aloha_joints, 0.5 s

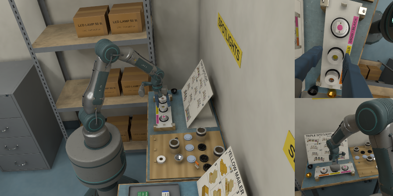R joints -29 20 118 1 43 -52, 431 220 87, -1 0 -100, -99 16 1, 59. Torso joints 101. Base. Camera 389 -1159 1183, -2 80 -60, 99 -5 -10
[-0.498, 0.348, 2.055, 0.010, 0.744, -0.915, 0.65, 0.101, 0.000, 0.000, 0.000]

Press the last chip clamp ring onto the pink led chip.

[-0.270, 0.231, 2.216, 0.008, 0.697, -0.943, 0.65, 0.101, 0.000, 0.000, 0.000]
